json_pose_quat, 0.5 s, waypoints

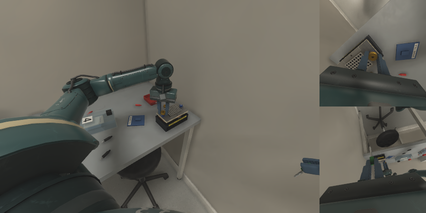R 409 -147 190, 21 67 -71, -95 32 2, 10. L 473 298 94, 1 -1 -100, -33 94 -1, 25. Base. Head 36 37. Camera 100 51 460, 65 47 -60, 58 -81 0
{"right": {"position": [0.409, -0.147, 0.190], "rotation": [0.303, -0.538, 0.753, 0.228], "gripper": 0.010}, "left": {"position": [0.473, 0.298, 0.094], "rotation": [0.002, -0.168, 0.986, -0.004], "gripper": 0.025}, "base": [0.000, 0.000, 0.000], "head": [0.623, 0.643]}

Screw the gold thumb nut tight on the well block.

{"right": {"gripper": 0.000}, "left": {"position": [0.473, 0.299, 0.094], "rotation": [0.005, -0.114, 0.993, -0.002], "gripper": 0.040}}
